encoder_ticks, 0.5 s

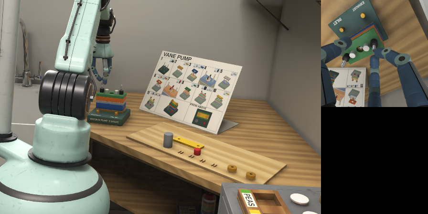R joints -39 34 73 -6 66 -17, 451 370 172, 0 0 -100, 52 86 0, 30, tips 0 -52 147, 7 5 147, -8 5 147. Torso joints 275. Base. Camera -626 -762 558, 76 57 -31, 62 -78 7
1599,2439,2884,1984,2799,1850,30,0,-52,147,7,5,147,-8,5,147,275,0,0,2048

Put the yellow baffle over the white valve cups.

1624,2394,2911,1988,2815,1864,29,0,-52,146,6,4,147,-6,4,146,275,0,0,2048
